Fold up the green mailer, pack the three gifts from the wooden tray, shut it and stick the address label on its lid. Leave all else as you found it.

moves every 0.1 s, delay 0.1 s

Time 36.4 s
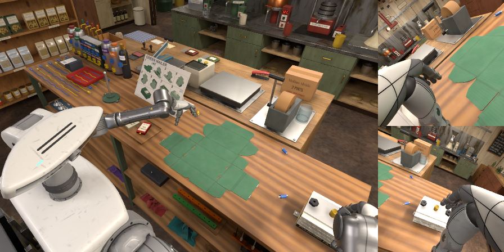C541 R609658329484597518571499570104t509490633i525612635m507613635r489613631e559656237 L497707503511599508419514443104t509510633i525388635m506387635r489387631e390676452

R508537564504500503500
R502535570503498502500
R496533574503497501500e518515550
R491531578502497499500e517511552
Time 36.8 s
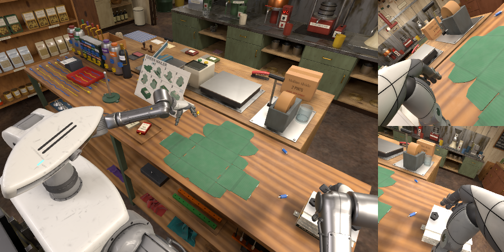C541 R610672354478595521570500572104t509490633i525612635m507613635r489613631e565662251 L497707503511599508419514443104t509510633i525388635m506387635r489387631e390676452

R485527578501496497500e516506554
R480524578500494495500e514502555
R476520575500493494500e512498555
R474516570500493493500e509495553
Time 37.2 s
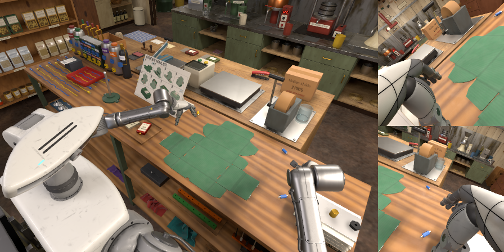C541 R603685390481596518563498577104t509490633i525612635m507613635r489613631e573663279 L497707503511599508419514443104t509510633i525388635m506387635r489387631e390676452

R472513565499492491500e507491551 L499499499
R473510558499492490500e505489547
R473508552499492490500e503488544
R475506545500493491500e502487539
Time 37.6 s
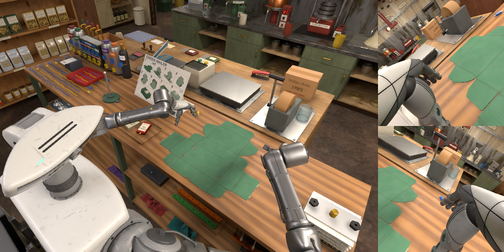C541 R594690412490598515555493584104t509490633i525612635m507613635r489613631e575660294 L497707503511599508419514443104t509510633i525388635m506387635r489387631e390676452

R478503537500493491500e501486534
R481502530500494492500e499489529
R485501524500495493500e499488525
R488501518500496494500e499490520
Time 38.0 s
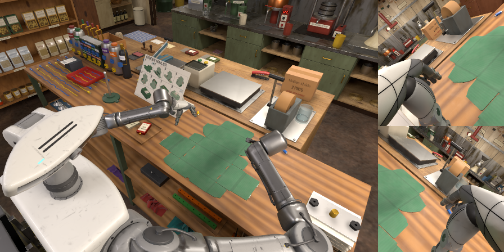C541 R585692429502599513544488589104t509490633i525612635m507613635r489613631e575653310 L497707503511599508419514443104t509510633i525388635m506387635r489387631e389676452

R492500512500497495500e499493515
R495499506e498499510
Re499500505
R499500498500500500500
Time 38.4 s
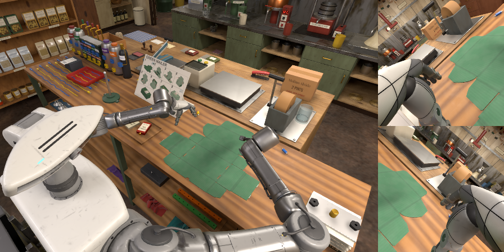C541 R583692432506599513541486590104t509490633i525612635m507613635r489613631e575651313 L497707503511599508419514443104t509510633i525388635m506387635r489387631e389676452

hold
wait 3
R499498498
hold
hold
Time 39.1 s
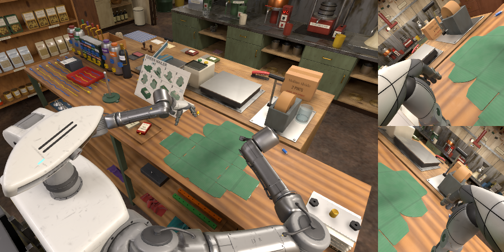C541 R583692432506599513541486590104t509490633i525612635m507613635r489613631e575651313 L497707503511599508419514443104t509510633i525388635m506387635r489387631e389676452

hold
Rm500499500
Ri497500500m499484499r500491501
Ri494500500m498457486r499460495
Ri493500500m500442462r500434467
Ri495500499m501456450r500446446
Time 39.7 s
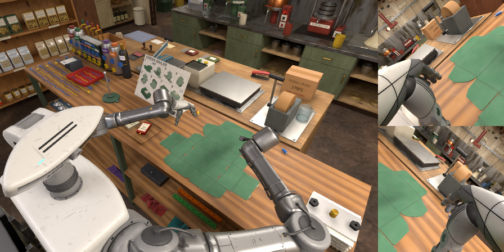C541 R583692432506599513541486590095t509490633i522612635m505591632r488597632e575651313 L497707503511599508419514443104t509510633i525388635m506387635r489387631e389676452

Rm502480463r502475453
Rm501496483r501497474
Rm500499495
Rm500500498r500500496
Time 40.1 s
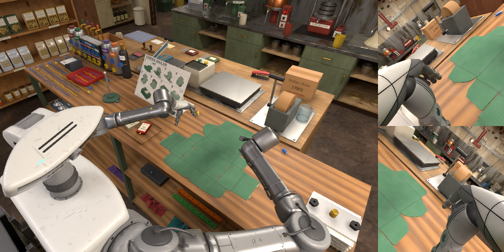C541 R583692432506599513541486590071t509490633i517608636m507547582r489543576e575651313 L497707503511599508419514443104t509510633i525388635m506387635r489387631e389676452

Rr500500498 Lm500501500
Li497500500m499516499r500509501
Li494500500m498543486r499540495
Li493500500m500558462r500566467
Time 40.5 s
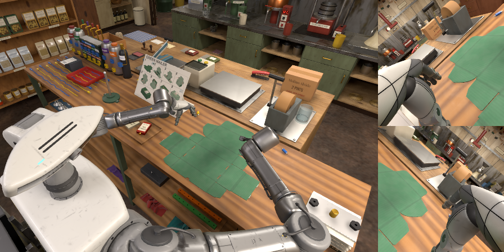C541 R583692432506599513541486590071t509490633i517608636m507547580r489543571e575651313 L497707503511599508419514443101t509510633i523388635m506399635r489394632e389676452

Li495500500m501544450r500554446
Li497500500m502519463r502525453
Lm501504483r501503474
Lm500501495
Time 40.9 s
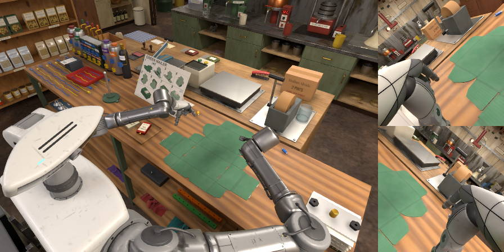C541 R583692432506599513541486590071t509490633i517608636m507547580r489543571e575651313 L497707503511599508419514443074t509510633i517388634m506452583r489457578e389676452

Lr500500496
R501505500 L501503501m500500499r500500498
R503517503 L504509504
R506531507 L508517509
